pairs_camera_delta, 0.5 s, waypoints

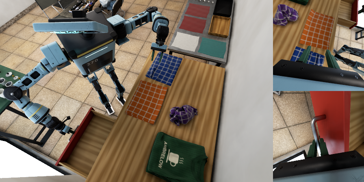R -520 356 1154, 49 58 65, 79 2 -62, 12. L 152 -240 1063, -16 88 44, -93 -28 22, 50. Base. Camera 1852, -5 -51 -86

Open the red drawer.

R: position x=-29 y=-8 z=+6 rotation rx=+0.2 ry=-1.0 rz=+0.6 grip=-11 | L: position x=+0 y=+0 z=+0 | base forward=+0 left=+0 turn_left=+0.0
